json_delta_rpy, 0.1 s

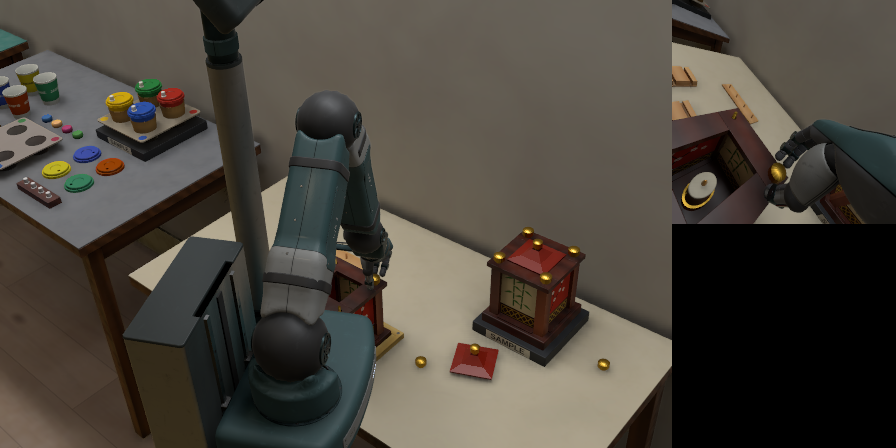R 54 509 186, -9 1 -100, 14 99 0, 34, tips 15 22 124, 24 72 125, 6 71 125. Base. Camera 430 -855 1361, -26 77 -59, 96 27 -7

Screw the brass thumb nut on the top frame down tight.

{"arm": {"position": {"x": -0.1, "y": 0.5, "z": 0.2}, "rotation": {"roll": 0.1, "pitch": -3.7, "yaw": 5.1}, "grip": 0.36}}
